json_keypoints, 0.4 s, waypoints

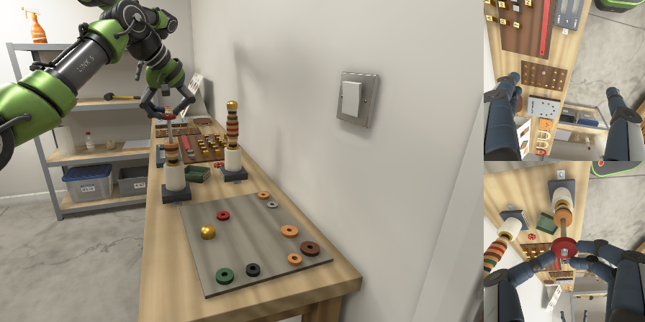R 490 128 237, 4 38 -92, -100 9 0, 22, tips 0 -20 129, 12 24 132, -12 14 128. L 533 707 297, 0 0 -100, -100 0 0, 126, tips 0 75 145, 12 -74 147, -12 -74 147. Base. Camera 385 -601 383, 37 86 -36, 92 -40 0
{"right": {"points": [486.1, 81.8, 348.0, 511.3, 125.9, 237.2, 469.5, 129.5, 237.1], "thumb": [0.0, -20.3, 128.7], "index": [11.5, 23.8, 131.6], "middle": [-11.5, 13.7, 128.0]}, "left": {"points": [533.8, 707.7, 417.2, 460.3, 707.3, 297.4, 606.4, 707.4, 297.0], "thumb": [0.0, 75.2, 145.4], "index": [11.5, -74.1, 146.5], "middle": [-11.5, -74.1, 146.5]}, "base": [0.0, 0.0, 0.000]}

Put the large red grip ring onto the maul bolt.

{"right": {"points": [486.7, 78.3, 288.4, 504.0, 125.7, 178.7, 477.2, 128.0, 178.7], "thumb": [0.0, -13.3, 125.3], "index": [11.5, 12.8, 127.4], "middle": [-11.5, 13.5, 127.9]}, "left": {"points": [533.2, 707.2, 417.7, 459.9, 707.0, 297.8, 606.0, 707.1, 297.5]}, "base": [-0.1, -0.1, 0.000]}
